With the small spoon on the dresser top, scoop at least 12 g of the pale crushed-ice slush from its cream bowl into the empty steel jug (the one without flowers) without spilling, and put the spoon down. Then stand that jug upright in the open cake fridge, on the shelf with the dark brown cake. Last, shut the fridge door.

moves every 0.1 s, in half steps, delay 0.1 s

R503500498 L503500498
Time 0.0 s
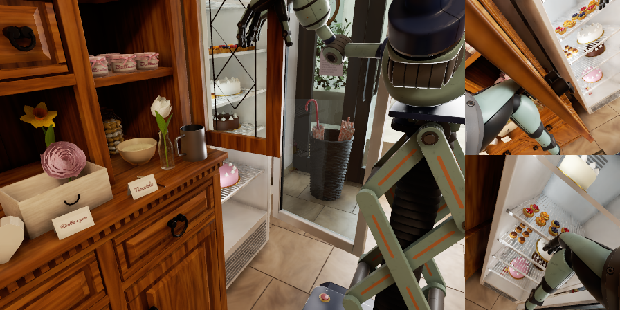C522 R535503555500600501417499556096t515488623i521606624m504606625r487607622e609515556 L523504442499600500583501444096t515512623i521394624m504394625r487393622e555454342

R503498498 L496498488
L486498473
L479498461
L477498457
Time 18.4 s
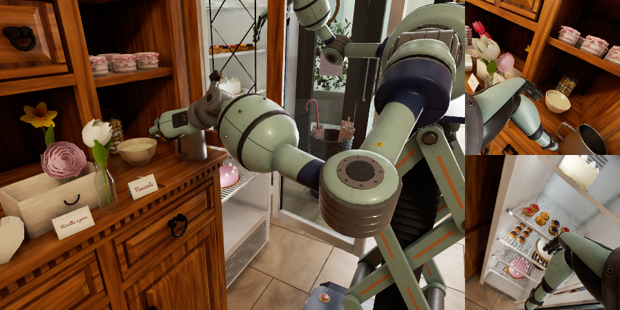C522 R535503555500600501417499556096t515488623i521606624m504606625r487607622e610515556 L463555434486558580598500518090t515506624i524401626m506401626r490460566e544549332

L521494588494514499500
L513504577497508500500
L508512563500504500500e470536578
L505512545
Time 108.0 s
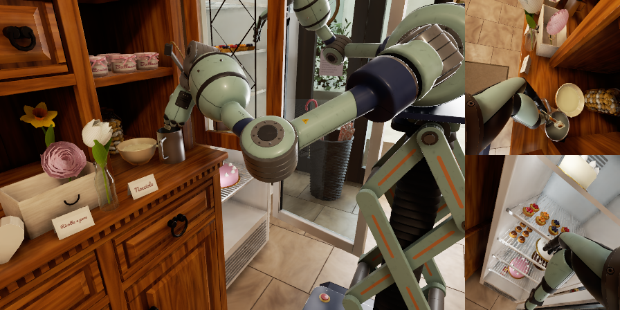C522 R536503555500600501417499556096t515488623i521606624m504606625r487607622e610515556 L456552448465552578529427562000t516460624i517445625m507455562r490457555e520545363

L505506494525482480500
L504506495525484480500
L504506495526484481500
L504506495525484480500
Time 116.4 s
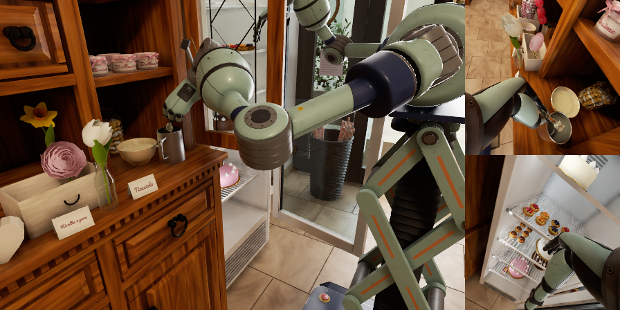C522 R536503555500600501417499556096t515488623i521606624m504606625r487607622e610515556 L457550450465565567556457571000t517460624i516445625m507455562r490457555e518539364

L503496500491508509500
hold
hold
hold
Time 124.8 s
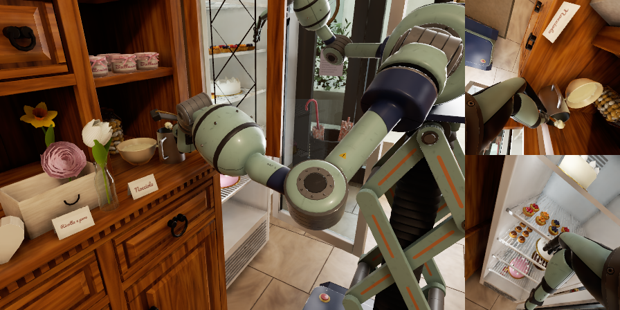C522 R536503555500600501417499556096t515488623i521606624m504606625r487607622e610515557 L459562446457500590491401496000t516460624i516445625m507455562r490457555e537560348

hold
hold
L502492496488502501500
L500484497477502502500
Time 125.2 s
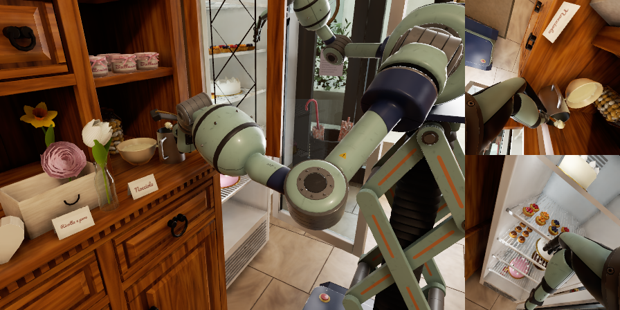C522 R536503555500600501417499556096t515488623i521606624m504606625r487607622e610515557 L459562446457501590490401497000t516460624i516445625m507455562r490457555e537560348

L500478497471502504500
L500476497466504504500
L499474498463504504500
L500474503463504504500
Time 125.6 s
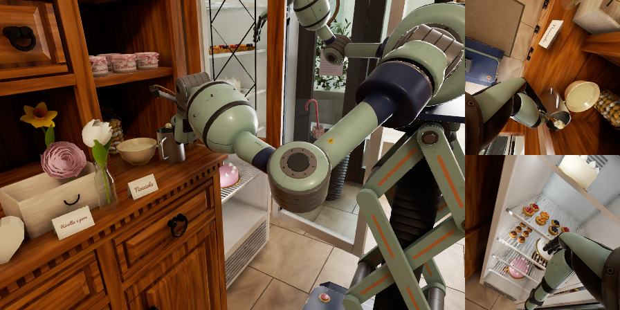C522 R536503555500600501417499556096t515488623i521606624m504606625r487607622e610515557 L458558446459521589494402520000t516460624i516445625m507455562r490457555e530553351

L501474504463504504500t501487495
L502476506463504504500
L501478509466506504500
L501480509469508508500
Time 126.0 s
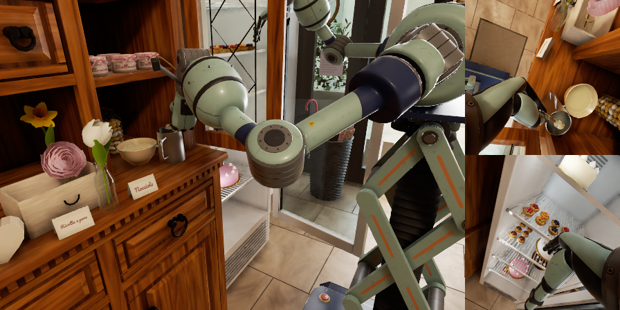C522 R536503555500600501417499556096t515488623i521606624m504606625r487607622e610515557 L458554448461544581498412547000t515460624i516445625m507455562r490457555e522546359

L501484504470512514500
L500490503477516519500
L498494501481520521500
L500494500479520522500
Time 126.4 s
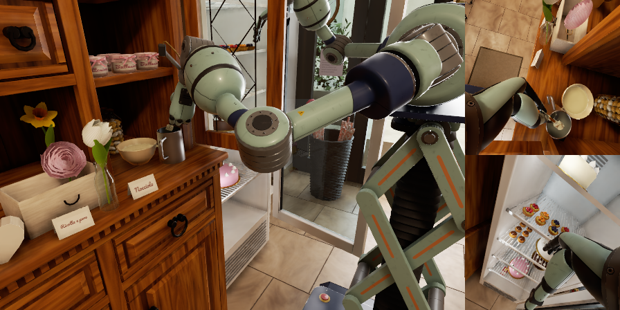C522 R536503555500600501417499556096t515488623i521606624m504606625r487607622e610515557 L457552449463556575513424563000t515460624i516445625m507455562r490457555e518541365

L500494500479520522500
L500494503481520521500
L500492503482520523500
L501494502480520524500
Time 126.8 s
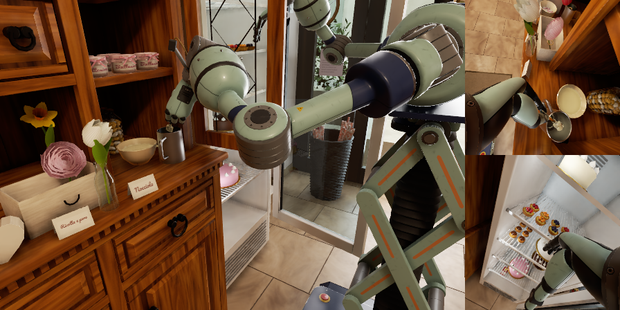C522 R536503555500600501417499556096t515488623i521606624m504606625r487607622e610515557 L457551450465561571535438571000t515460624i516445625m507455562r490457555e517539365

L504494502479520522500
L502494503481520521500
L501494502484518519500
L503496500486514515500e494494512
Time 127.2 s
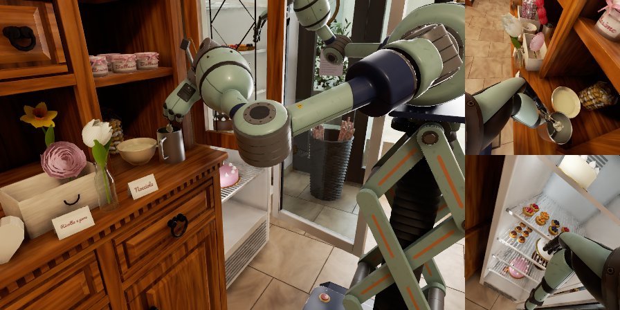C522 R536503555500600501417499556096t515488623i521606624m504606625r487607622e610515557 L456550450465566566555457572000t515460624i516445625m507455562r490457555e517538364

L503496500491508509500
hold
hold
hold
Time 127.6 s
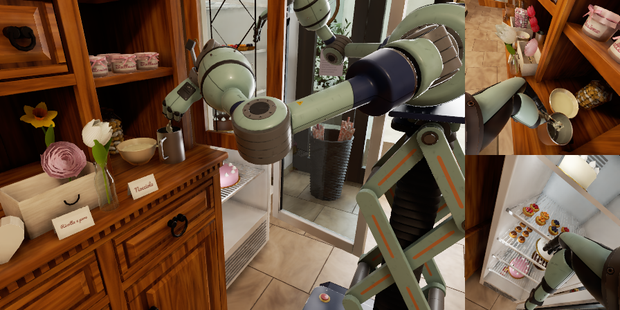C522 R536503555500600501417499556096t515488623i521606624m504606625r487607622e610515556 L456550451464568564561464571000t515460624i516445625m507455562r490457555e517536363

hold
hold
hold
hold
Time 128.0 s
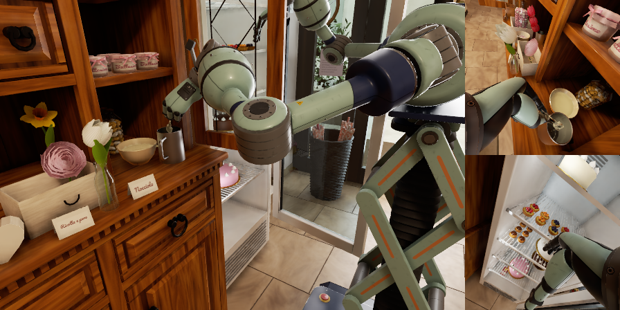C522 R536503555500600501417499556096t515488623i521606624m504606625r487607622e610515556 L456550451464568565561464571000t515460624i516445625m507455562r490457555e517537363

hold
hold
hold
L502500496507496495500
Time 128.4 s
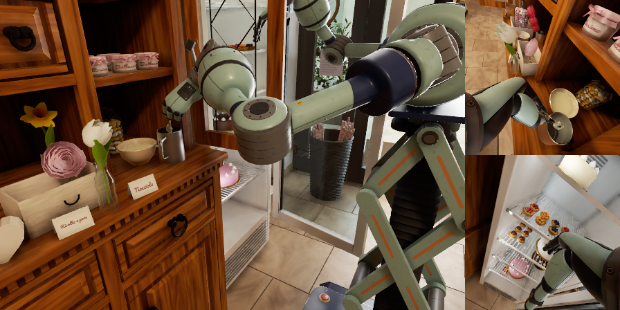C522 R536503555500600501417499556096t515488623i521606624m504606625r487607622e610515556 L456550451464568565561464571000t515460624i516445625m507455562r490457555e517537363

L501502492515490490500
L500502490520486483500
L500504490523484481500
L500506490525484480500
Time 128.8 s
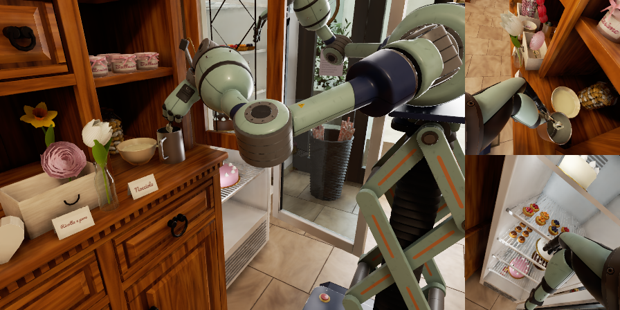C522 R536503555500600501417499556096t515488623i521606624m504606625r487607622e610515556 L456550450465563569551451570000t515460624i516445625m507455562r490457555e518538363

L500504490525484480500
L503504490525482480500
L503506490526482481500
L504506492526484481500
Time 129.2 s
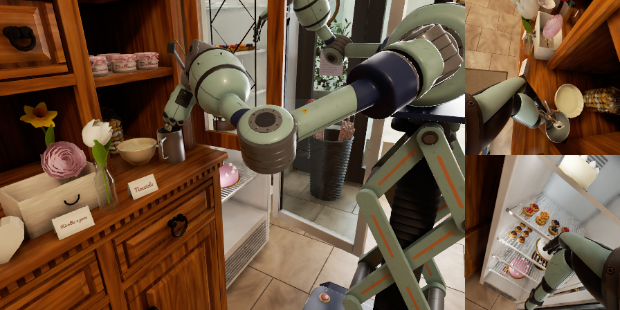C522 R536503555500600501417499556096t515488623i521606624m504606625r487607622e610515556 L456552448465555576533431565000t515460624i516445625m507455562r490457555e519540361

L504506492527484479500
L504506492527484479500e500512510
L504506495525484480500
L505506494523484481500
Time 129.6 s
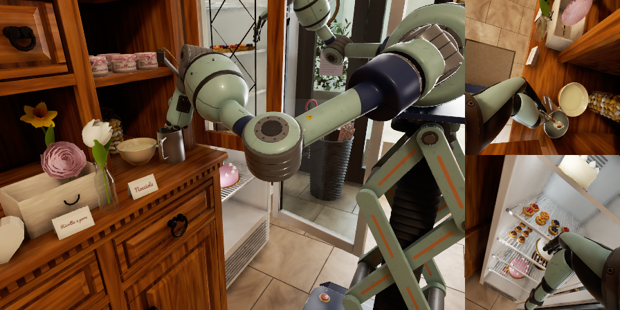C522 R536503555500600501417499556096t515488623i521606624m504606625r487607622e610515557 L456553447463545582514416552000t515460624i516445625m507455562r490457555e521542358

L504506495525484480500
L493506493525482480500
L478506493524482478500
L459504490521482478500
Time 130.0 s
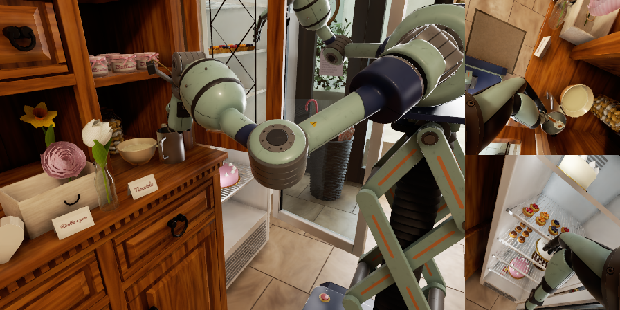C522 R536503555500600501417499556096t515488623i521606624m504606625r487607622e610515556 L454554447459535584494407536000t515460624i516445625m507455562r490457555e523545357

L444502486517480478500
L445504485504482478500
L454504484492486479500
L462504485480488480500
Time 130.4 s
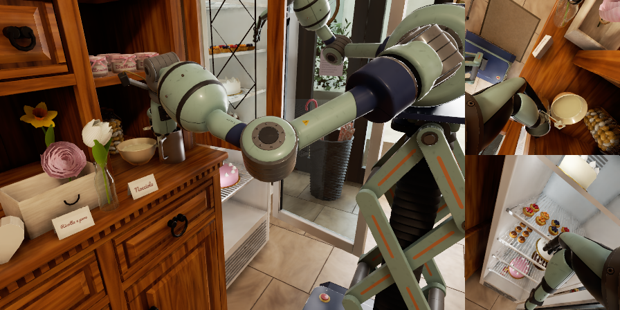C522 R536503555500600501417499556096t515488623i521606624m504606625r487607622e610515556 L442556444454537581473408527000t515460624i516445625m507455562r490457555e520545363

L471508487474488481500
L479522495473492483500
L486538505477496485500
L491544511483498490500
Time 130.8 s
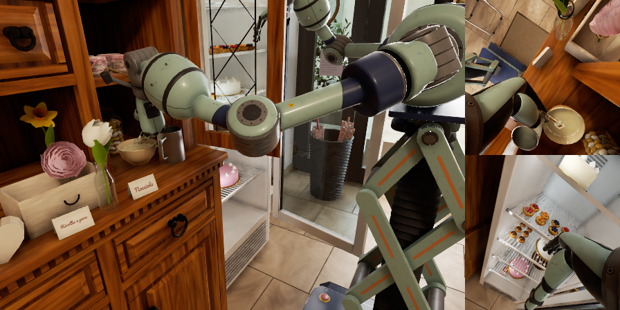C522 R536503555500600501417499556096t515488623i521606624m504606625r487607622e610515556 L435561442456557569458419541000t515460624i516445625m507455562r490457555e514538376

L493544515488498494500
L496536515493500497500
L498524511497500500500
L501512504504498502500
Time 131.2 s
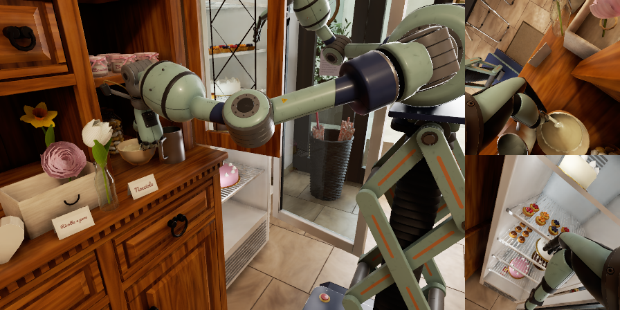C522 R536503555500600501417499556096t515488623i521606624m504606625r487607622e610515556 L433570446459565564454424547000t515460624i516445625m507455562r490457555e513537385

L505504497511498509500
L509500491520500515500
L509498491527500520500e514530465
L510498493530500521500e518530463
